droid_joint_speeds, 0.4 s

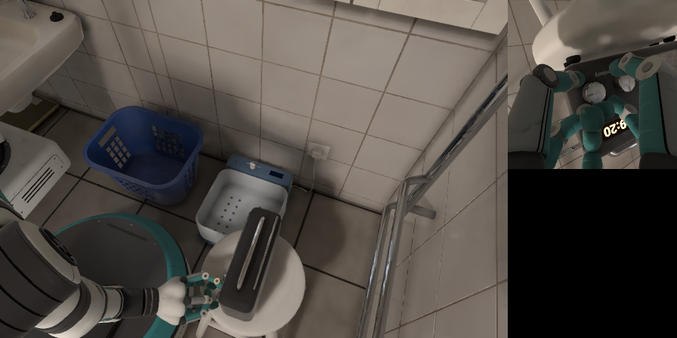R joints 111 79 118 -47 -75 -33, 82 -444 511, 47 -76 -45, 49 -20 85, 37, tips 0 -29 147, 43 -14 147, 16 23 146, 13 -18 90, 14 5 117. Torso joints 527. Camera -61 -602 1376, 51 21 -83, 38 -93 0

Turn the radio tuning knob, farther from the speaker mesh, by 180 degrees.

[-0.36, -0.16, 0.33, 0.82, 0.01, -0.80, 0.77, 0.000, 0.000, 0.000, 0.000, 0.000, 0.000, 0.000, 0.000, 0.000, 0.000, 0.000, 0.000, 0.000, 0.000, 0.000, 0.000]
